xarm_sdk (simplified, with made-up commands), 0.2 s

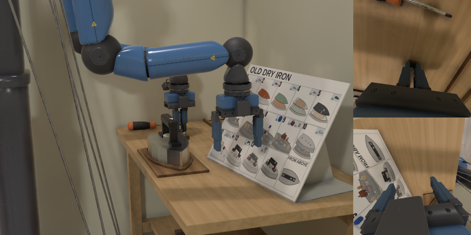R 420 -300 912, 0 1 -100, -100 0 0, 94. L 422 250 826, 0 0 -100, 100 8 0, 14. Base. Camera -77 -1615 1296, 25 94 -22, 97 -26 -3
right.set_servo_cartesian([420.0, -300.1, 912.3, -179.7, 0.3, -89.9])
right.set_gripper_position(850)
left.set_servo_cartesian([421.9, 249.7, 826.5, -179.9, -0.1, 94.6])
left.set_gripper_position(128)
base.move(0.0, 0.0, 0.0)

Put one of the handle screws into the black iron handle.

right.set_servo_cartesian([420.1, -300.0, 912.0, -179.7, 0.3, -89.9])
left.set_servo_cartesian([422.0, 249.7, 833.2, -179.9, -0.1, 94.6])
left.set_gripper_position(1)
base.move(0.2, 0.1, 0.0)
